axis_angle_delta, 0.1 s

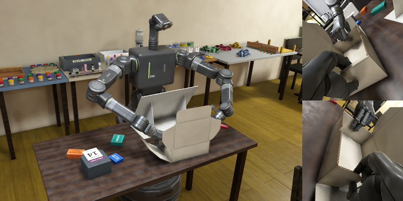R 492 -179 34, 11 18 -98, 33 92 20, 0, tips 16 37 106, 19 52 109, 6 45 63, -11 43 55, -22 42 51. L 510 60 49, 4 -30 -95, 1 95 -30, 10, tips 15 -44 123, 24 -68 125, 7 -69 125, -10 -40 62, -21 -39 58. Base. Camera 1576 -887 885, -80 45 -40, 48 88 3

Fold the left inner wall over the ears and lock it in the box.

right position: -0.3 0.0 -1.0; rotation: -0.07 0.99 -0.07 1.1; thumb: 0.4 2.0 -1.3; index: 0.5 -1.9 -1.6; middle: 0.0 0.0 0.0; ring: 0.0 0.0 0.0; little: 0.0 0.0 0.0
left position: -0.3 0.1 -2.1; rotation: 0.59 0.80 -0.09 3.0; gripper: 0.0; thumb: 0.1 -0.9 -0.4; index: -0.1 0.6 -0.1; middle: 0.0 0.7 -0.2; ring: 0.0 -0.1 -0.3; little: 0.0 0.0 -0.2
base: 0.0 0.0 0.0
